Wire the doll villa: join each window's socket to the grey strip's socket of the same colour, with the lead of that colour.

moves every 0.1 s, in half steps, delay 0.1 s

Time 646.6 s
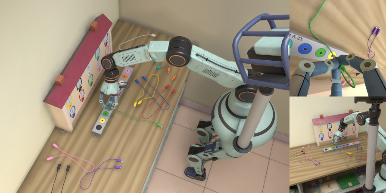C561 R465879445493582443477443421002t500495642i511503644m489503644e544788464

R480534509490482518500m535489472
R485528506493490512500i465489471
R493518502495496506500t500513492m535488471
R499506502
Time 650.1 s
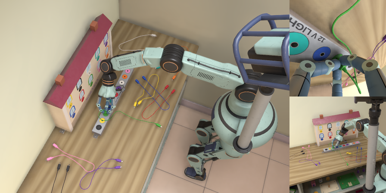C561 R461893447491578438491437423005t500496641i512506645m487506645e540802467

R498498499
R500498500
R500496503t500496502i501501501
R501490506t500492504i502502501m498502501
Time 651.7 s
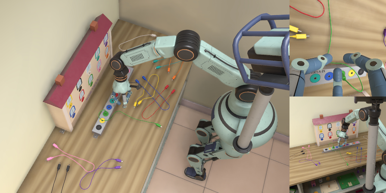C561 R488876448510592463422484439025t500480647i518510647m482510647e552770459

R563506479521548455500
R562508478521548455500
R562510478521546455500
R562516478521546455500
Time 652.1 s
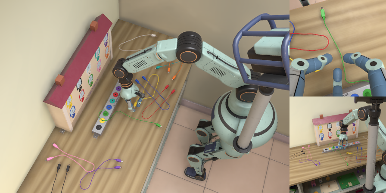C561 R500877445526592470407516467025t500480647i518510647m482510647e553768456

R560520477521546455500
R557524477521546455500
R555530477521546458500
R549532481520544460500
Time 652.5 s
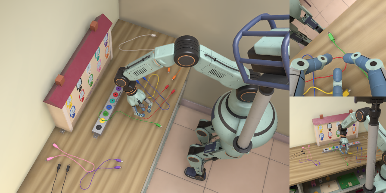C561 R515882439548583472415552509025t500480647i518510647m482510647e549772453

R540532483516538464500
R529532487513530472500
R520530491509522479500
R515528494506516487500
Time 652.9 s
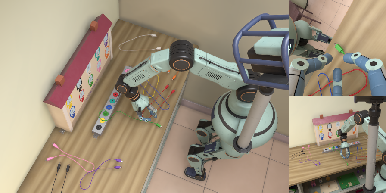C561 R522889436558575468433567533025t500480647i518510647m482510647e545780453

R508518496504508493500
R503506500501502498500
R500500500
hold
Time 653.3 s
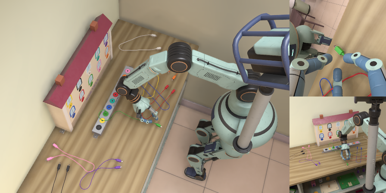C561 R523891436559573467436568536025t500480647i518510647m482510647e545782453

R503502497
R513510487
R525520479500502500500
R528526479
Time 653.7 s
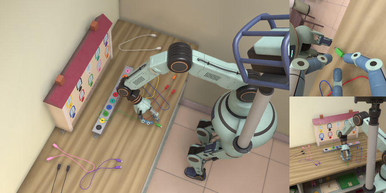C561 R526893433559573466436568537025t500480647i518510647m482510647e545781452

R523526485
R513524490
R508520494
R504512498
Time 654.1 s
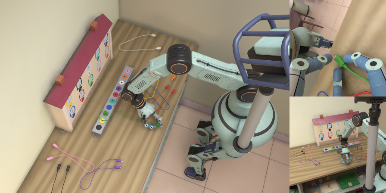C561 R529899431559573466437568537025t500480647i518510647m482510647e544783451

hold
Ri500501500
hold
Rt500505500i496499500m504498500
R500502500
R500504500t500505500i496498500m505498500
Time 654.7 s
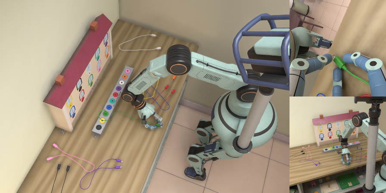C561 R530899431559573466436568537020t500482647i516509646m484509647e544783451

Rt500505500i496498500m505498500
Rt500504500i496499500m504498500
Rt500501500i499501500m501500500
R501498498t500504497i494498496m507497496
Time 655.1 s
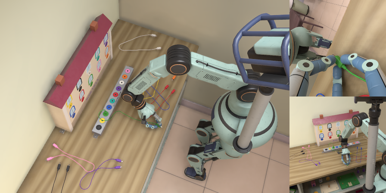C561 R530899431559573466437568537011t500488647i513506647m488506647e543783451

R500492500t500509495i487494493m513494492
R500484500t500512493i483491490m517491489
R500476500t500513492i478489486m522489485
R500474500t500513492i476489484m524489483
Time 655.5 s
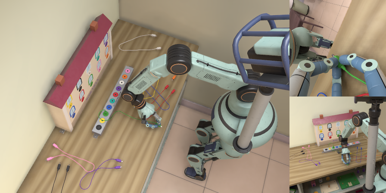C561 R530897431559573466436568537005t500493643i512504645m489503645e545781451

R500482500m524490484
Rt500512493i477491485m523491484
Rt500511493m523491485
Ri478492485m523492485
